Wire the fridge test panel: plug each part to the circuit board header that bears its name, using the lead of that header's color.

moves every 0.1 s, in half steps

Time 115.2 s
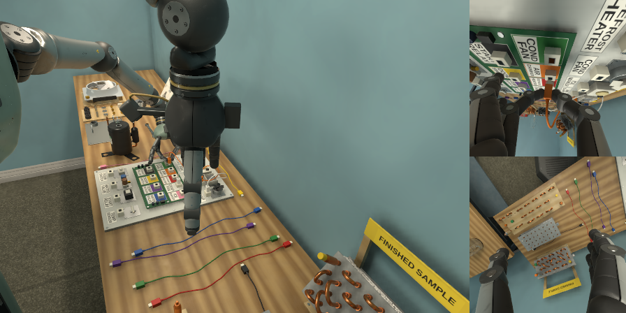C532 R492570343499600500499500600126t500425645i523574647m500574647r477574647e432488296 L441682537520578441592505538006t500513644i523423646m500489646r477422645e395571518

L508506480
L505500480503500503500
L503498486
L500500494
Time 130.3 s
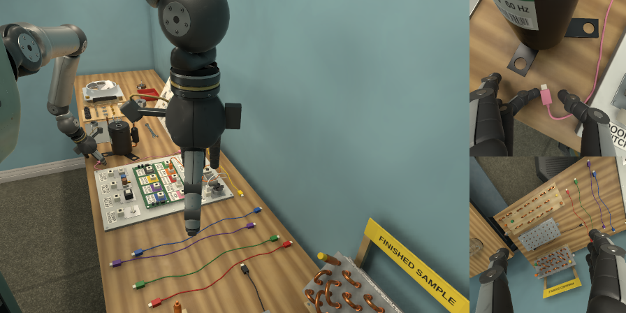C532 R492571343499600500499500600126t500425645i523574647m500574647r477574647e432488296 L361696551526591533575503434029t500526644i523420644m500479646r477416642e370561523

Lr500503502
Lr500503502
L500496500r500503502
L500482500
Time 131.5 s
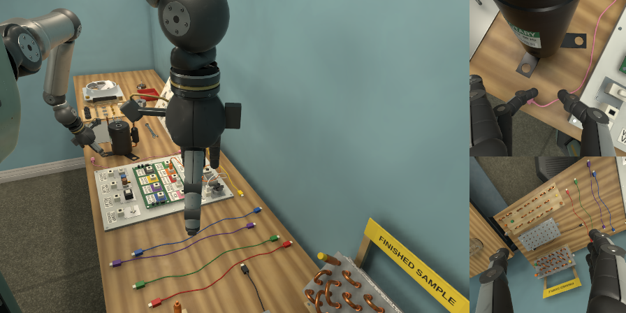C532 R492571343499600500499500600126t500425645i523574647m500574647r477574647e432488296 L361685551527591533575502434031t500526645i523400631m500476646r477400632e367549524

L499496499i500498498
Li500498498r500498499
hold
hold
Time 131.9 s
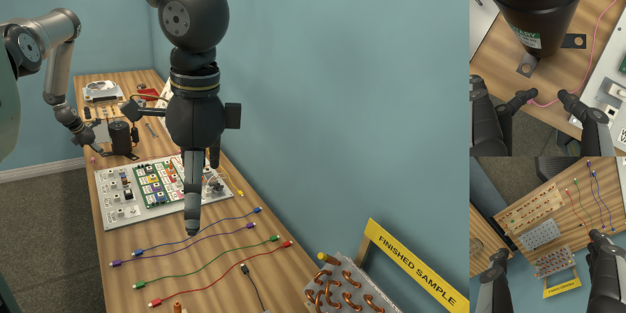C532 R492571343499600500499500600126t500425645i523574647m500574647r477574647e432488296 L361685551527591533575502434031t500525645i523400631m500476646r477397629e367549523

Li500497497
L494484494r500499499
L488460486
L480436480501494499500
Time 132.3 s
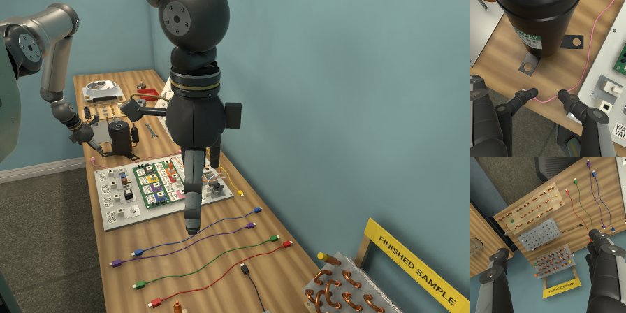C532 R492571343499600500499500600126t500425645i523574647m500574647r477574647e432488296 L360681550526591533575502434031t500525645i523400631m500476646r477399631e366545523

L473424476506480494500r500498498e493438493
L473436479513464493500e500456494
L476464488515452493500e497482497
L483492497518444493500
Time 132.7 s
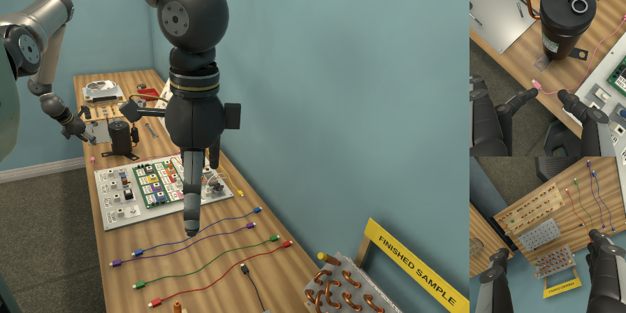C532 R492570343499600500499500600126t500425645i523574647m500574647r477574647e432488296 L354669546519586548591503459031t500525645i523400631m500476646r477399631e365536522

L489512503521442495500
L490524504521444498500
L493530507520446500500
L496532507517448503500
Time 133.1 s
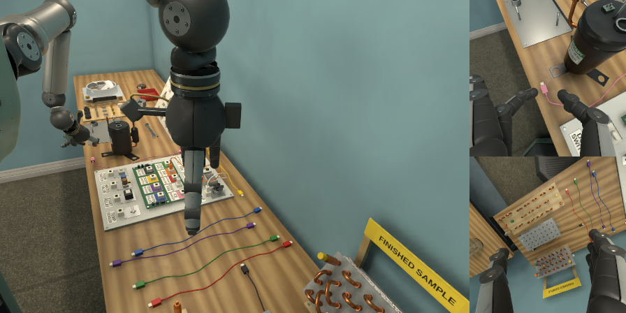C532 R492571343499600500499500600126t500425645i523574647m500574647r477574647e432488296 L352673548500578563600504495031t500525645i523400631m500476646r477399631e365541523

L497530509516454504500
L497530509514460505500
L497530509516460507500
L497530511514460508500
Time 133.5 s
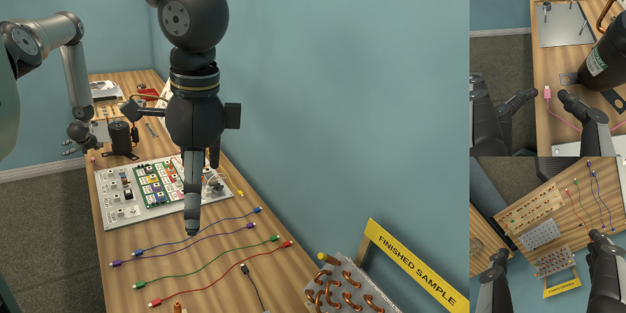C532 R492570343499600500499500600126t500425645i523574647m500574647r477574647e432488296 L352681550475569568595505530031t500525645i523400631m500476646r477399631e369551524

L499526510511468508500
L497520506509478506500
L496512501504486504500
L496506499503492503500
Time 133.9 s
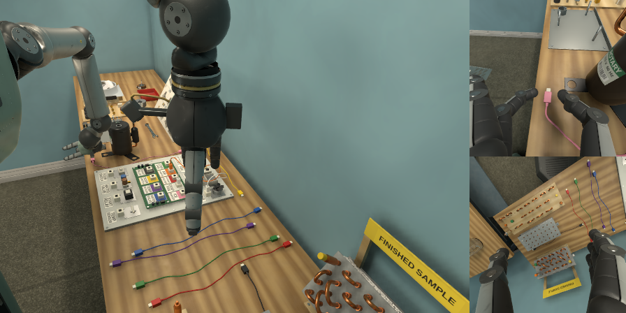C532 R492571343499600500499500600126t500425645i523574647m500574647r477574647e432488296 L352685552463565567590506544031t500525645i523400631m500476646r477399631e376562523

L497502497501496501500
L497502497500498500500
hold
hold
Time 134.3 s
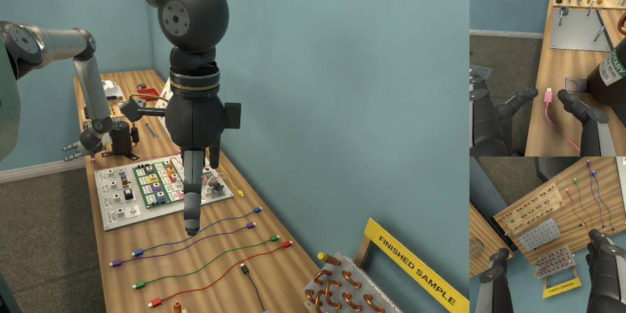C532 R492570343499600500499500600126t500425645i523574647m500574647r477574647e432488296 L352685552462564567589506545031t500525645i523400631m500476646r477399631e377563523

hold
L499498499
hold
L499506499
L496520499
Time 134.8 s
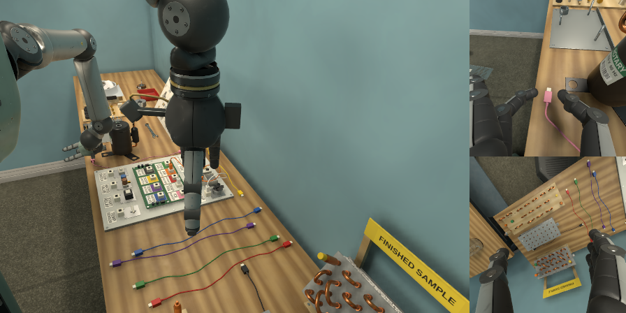C532 R492571343499600500499500600126t500425645i523574647m500574647r477574647e432488296 L352687552462564567589506545031t500525645i523400631m500476646r477399631e377564523

L494532500501502501500
L496538499
L496534499500502500500
L497528497
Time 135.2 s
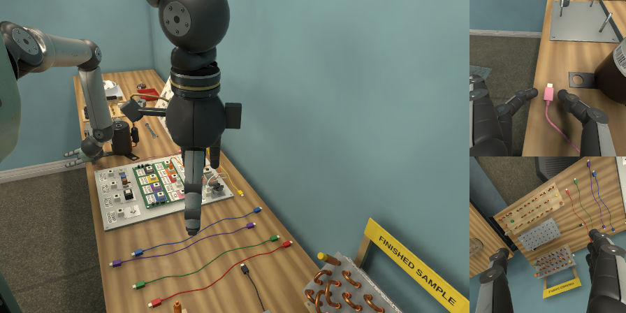C532 R492571343499600500499500600126t500425645i523574647m500574647r477574647e432488296 L351694552463564567590506543031t500525645i523400631m500476646r477399631e380571521

L497520497
L497516497e517516494
L497512497e513512496
hold
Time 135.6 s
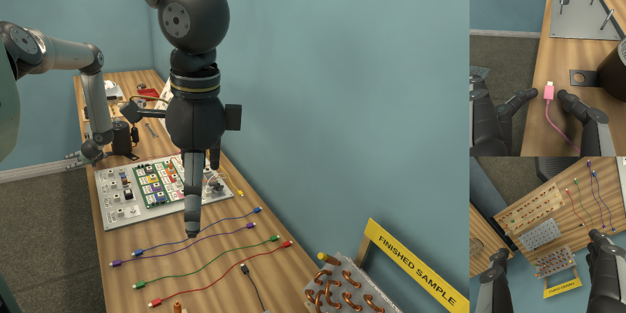C532 R492571342499600500499500600126t500425645i523574647m500574647r477574647e432488296 L351696552464563568590505543031t500525644i523400631m500476646r477399631e383574520

L497512497t500501501
hold
hold
L499508499t500499501i500498498m500503500r500498498
L499504499t500495501m500506500
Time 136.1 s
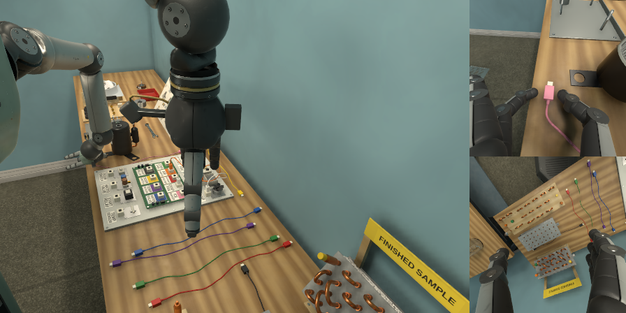C532 R492571343499600500499500600126t500425645i523574647m500574647r477574647e432488296 L351696552464563569590504543030t500525644i523400632m500477646r477399631e382574520

L497502497t500492501m500509500
Lt500489500i500497497m500510500
Lt500489496i500498498m500516494r500499499
Lt500473487i500501500m500537478r500501501
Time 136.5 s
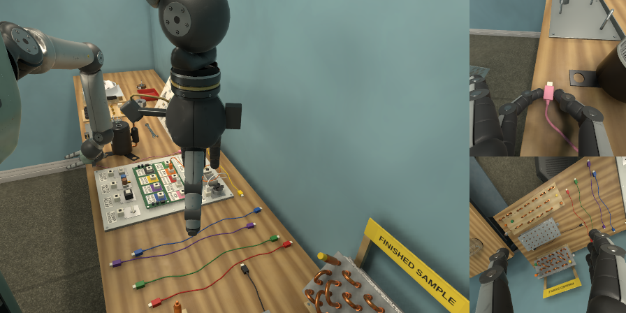C532 R492571343499600500499500600126t500425645i523574647m500574647r477574647e432488296 L352696552464564568590505543013t500518645i523401632m500488646r477400631e382574520

Lt500461474i500503502m500550456r500504503
L499502496t500458470i500504503m500551451r500506505
Li500504503r500507505
Lt500460472i500502502r500506505
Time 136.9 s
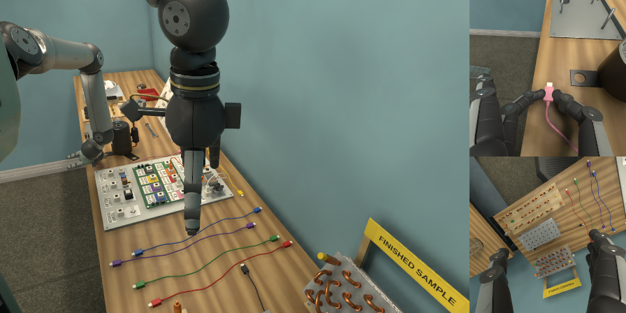C532 R492570343499600500499500600126t500425645i523574647m500574647r477574647e432488296 L351696552463564568590506543008t500515643i523409639m500490644r477406636e382574520

Li500501501r500506504
Lr500506504
hold
hold
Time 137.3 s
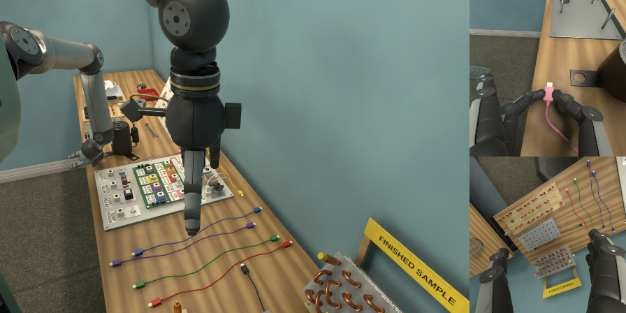C532 R492571343499600500499500600126t500425645i523574647m500574647r477574647e432488296 L351696552463564568590506543008t500515643i523410640m500490644r477412641e382574520

L496478493i500501500r500503501
L491452489
L487426487496500499500t500462474m500550455r500503501
L483416480490498496500t500466479i500499499m500546463r500506503
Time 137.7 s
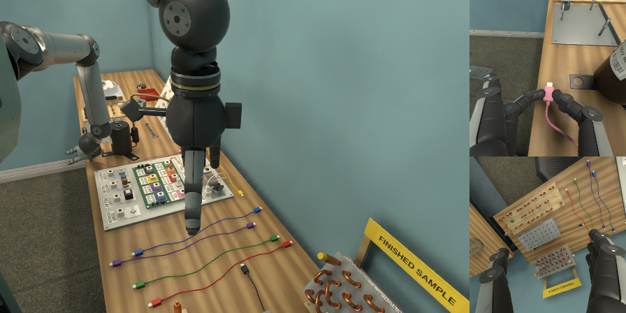C532 R492571343499600500499500600126t500425645i523574647m500574647r477574647e432488296 L350688551463565567590506543008t500515643i523415643m500489644r477416642e377565522

L464420465484490490500t500470483m500541471r500507503
L448434447479482488500t500468482m500543468
L440466433474478486500t500465478i500495497m500547461
L444492426473474485500t500462474i500494496m500550454
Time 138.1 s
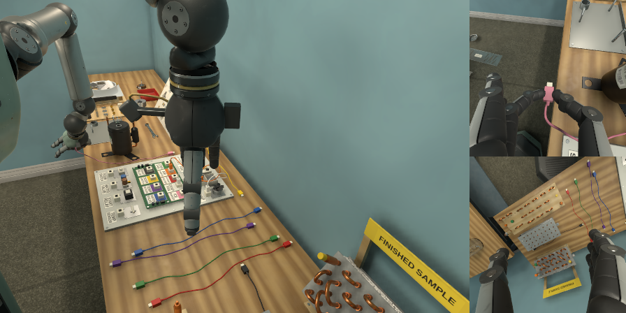C532 R492570343499600500499500600126t500425645i523574647m500574647r477574647e432488296 L340675540462577552585507553008t500516643i523417644m500489644r477423645e364543523

L486500431471470481500e465456491
L536494443469468478500
L576490465469468475500t500460472m500551451
L593486487471466472500
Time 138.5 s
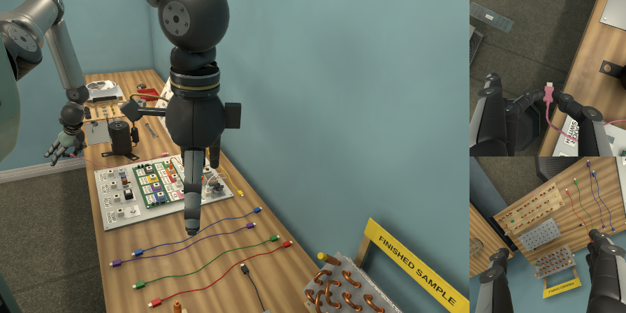C532 R492571343499600500499500600126t500425645i523574647m500574647r477574647e432488296 L345675528467591525572507569008t500515643i523416643m500489644r477423645e357534521

L598484500473464471500
L595482503474464469500
L592484503478464468500e470496491
L591486501480462466500
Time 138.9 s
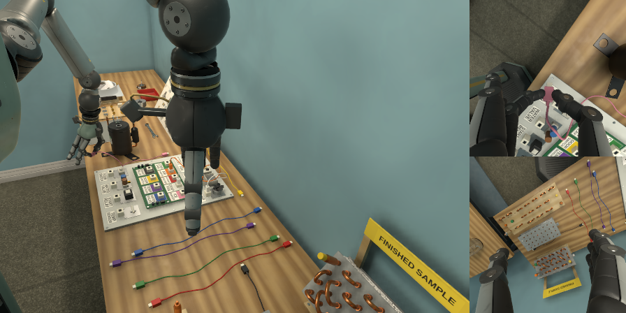C532 R492571343499600500499500600126t500425645i523574647m500574647r477574647e432488296 L367672528485599501552507585008t500515643i523416643m500489644r477423645e351530518

L589486500481464465500
L588486499485464463500t500464476m500549458
L590486499487462462500t500461472m500551451
L590486499490464462500
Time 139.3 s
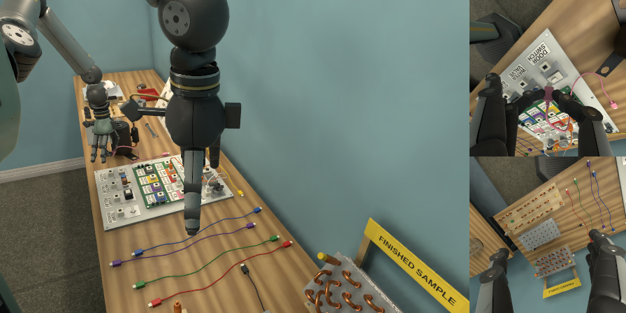C532 R492570343499600500499500600126t500425645i523574647m500574647r477574647e432488296 L385670527510599489532507595008t500515643i523417643m500489644r477423645e346531517

L593484499492462462500e467524493
L595486497497462463500
L598486497499462463500t500462474m500550454
L599486496501462465500
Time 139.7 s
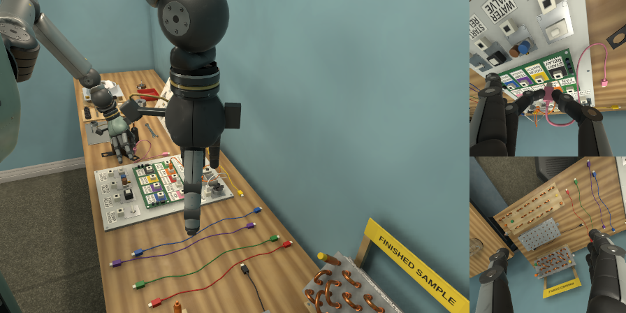C532 R492570343499600500499500600126t500425645i523574647m500574647r477574647e432488296 L409667528543590493502506600008t500515643i523417643m500489644r477423645e341537516

L599486496504466467500t500461472m500551451
L600486494505468472500e513542510
L602484496507468476500t500464476m500549457e524546512
L600484494505470480500
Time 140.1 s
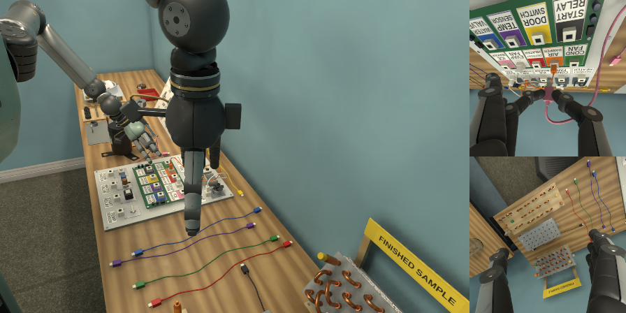C532 R492571343499600500499500600126t500425645i523574647m500574647r477574647e432488296 L432664527561579509479505598008t500515643i523417643m500489644r477423645e343545518

L602486496503472489500t500468481i500497498m500544466r500504502
L599492496503476497500t500473486i500499499m500539474r500507503
L598512497503482500500t500478490i500498499m500532481r500505502
L583538497500490500500t500479490i500496498m500531482r500501500
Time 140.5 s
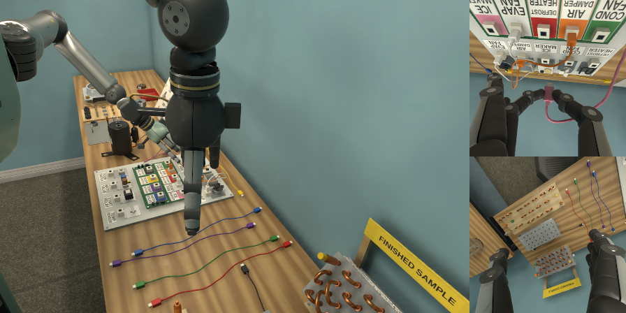C532 R492571343499600500499500600126t500425645i523574647m500574647r477574647e432488296 L454664527562575522462504592009t500516643i523419645m500489645r477428647e359551523

L559556496500496500500t500480491i500494496m500528484r500497499
L534564497500498500500t500476488i500495497m500534479r500496498
L517552497t500471485m500539473r500496499
L506534497t500468481m500543467r500497499
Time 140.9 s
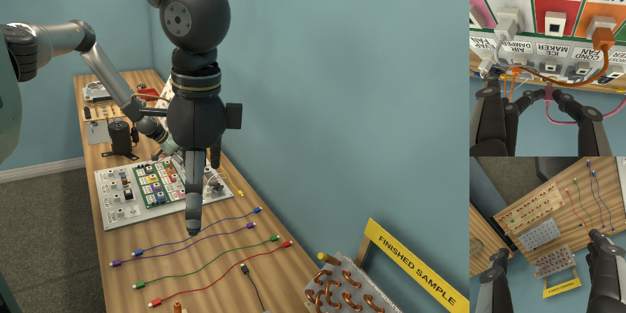C532 R492571343499600500499500600126t500425645i523574647m500574647r477574647e432488296 L464676527562575523460505591009t500516644i523414642m500489645r477425646e378557523

L500520497r500499500
L500510497t500473486i500501500m500538475r500503501
L500504497t500478490m500531482
Lt500481491i500500499m500528484r500501500
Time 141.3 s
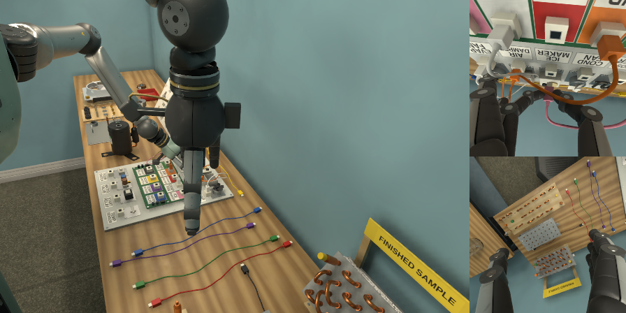C532 R492570343499600500499500600126t500425645i523574647m500574647r477574647e432488296 L465680527562575523460505592009t500516644i523414642m500489645r477425646e382559523

L499498499i500503501r500499499
Lt500480491i500505502r500498499
Li500506503r500498499
Li500506503
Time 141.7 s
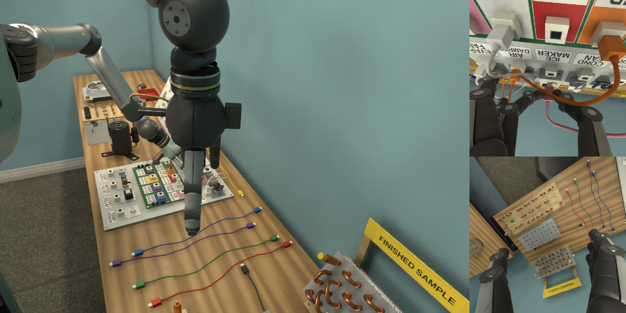C532 R492571343499600500499500600126t500425645i523574647m500574647r477574647e432488296 L465680527562575523460505592009t500516644i523418643m500489645r477424646e382559523

hold
L499498499
hold
hold
hold
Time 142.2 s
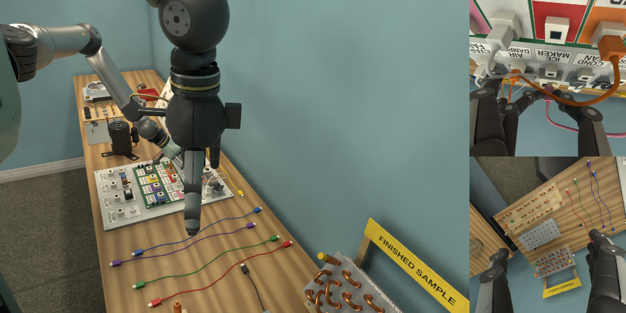C532 R492571343499600500499500600126t500425645i523574647m500574647r477574647e432488296 L465680527562575523460505592009t500516644i523422645m500489645r477424645e382559523

L499506499497498509500
L499514499493498516500
L506518503492498517500t500478489m500531481r500499500
L511518505493498516500t500479491m500529484
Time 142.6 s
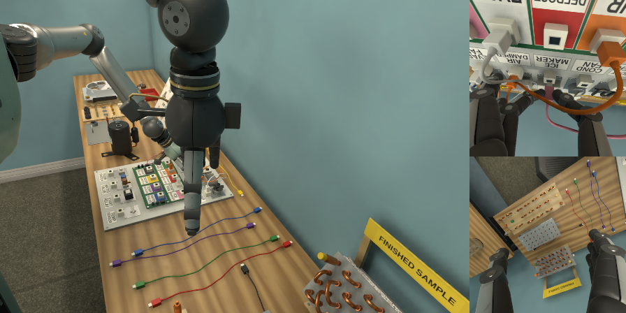C532 R492570343499600500499500600126t500425645i523574647m500574647r477574647e432488296 L466683528554582520458505591009t500516644i523422645m500489645r477422645e384559523

L518508507496498510500
L517502508t500475487m500535478
L513500504t500477489m500532481
L501502501501500501500i500501500r500502501
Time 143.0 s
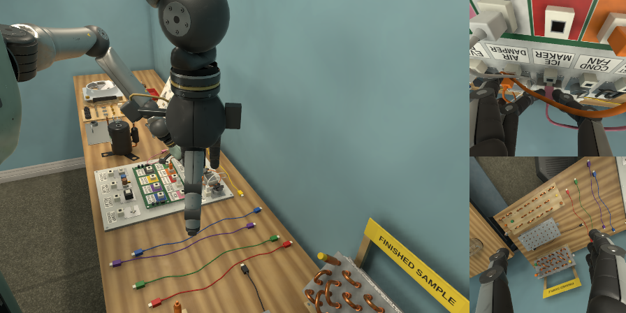C532 R492571343499600500499500600126t500425645i523574647m500574647r477574647e432488296 L469685529551584520458505590009t500516644i523422645m500489645r477421645e388560522

L497502497t500480490m500529484
L497504497
L497506497t500476488i500499500m500534479r500501500
L497506497t500472484m500539473
